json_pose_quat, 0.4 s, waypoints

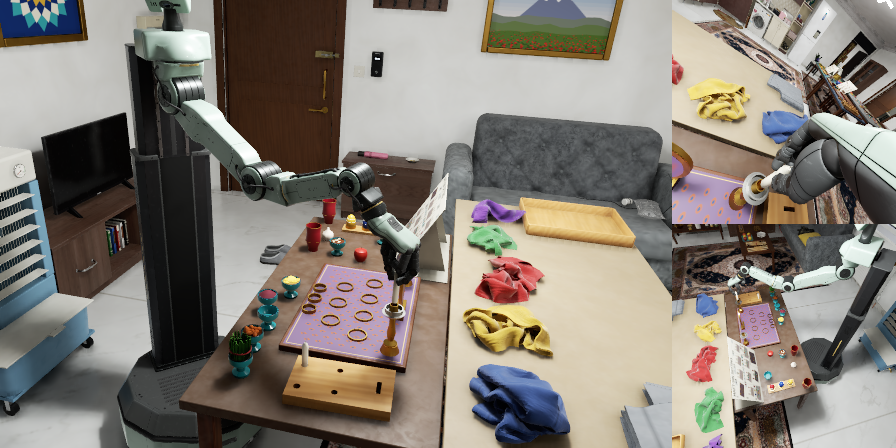R 829 317 1025, 0 0 -100, 87 50 0, 5, tips 20 41 149, 31 64 150, 8 67 150, -14 52 67. Base. Camera 1737 -414 1642, -79 47 -39, 50 87 5
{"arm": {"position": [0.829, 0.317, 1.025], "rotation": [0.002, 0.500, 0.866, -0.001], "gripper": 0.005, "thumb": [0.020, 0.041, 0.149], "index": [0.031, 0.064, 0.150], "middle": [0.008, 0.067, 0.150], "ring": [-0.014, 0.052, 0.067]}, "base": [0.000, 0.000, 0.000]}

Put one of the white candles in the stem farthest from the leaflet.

{"arm": {"position": [0.827, 0.318, 1.015], "rotation": [0.003, 0.500, 0.866, 0.001], "gripper": 0.000, "thumb": [0.021, 0.053, 0.144], "index": [0.029, 0.058, 0.148], "middle": [0.008, 0.060, 0.147], "ring": [-0.014, 0.051, 0.067]}, "base": [-0.001, 0.000, 0.000]}
